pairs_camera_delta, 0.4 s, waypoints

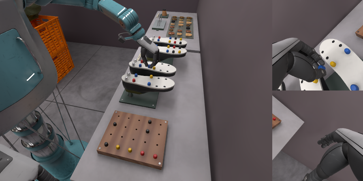R -194 190 308, 1 73 68, 94 22 -26, 96, tips 15 -12 123, 21 106 124, 4 106 125. L 63 -127 750, 1 73 68, -95 -21 23, 7, tips 15 -36 124, 24 -59 126, 6 -59 125. Base. Camera 586, -1 -73 -68

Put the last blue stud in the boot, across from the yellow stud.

L: position x=+38 y=-52 z=+70 rotation rx=-0.1 ry=-6.1 rz=-6.2 grip=-7 thumb thumb_x=+1 thumb_y=-8 thumb_z=-2 index index_x=-1 index_y=+4 index_z=-1 middle middle_x=+0 middle_y=+3 middle_z=-2 | base forward=+0 left=+0 turn_left=+0.0
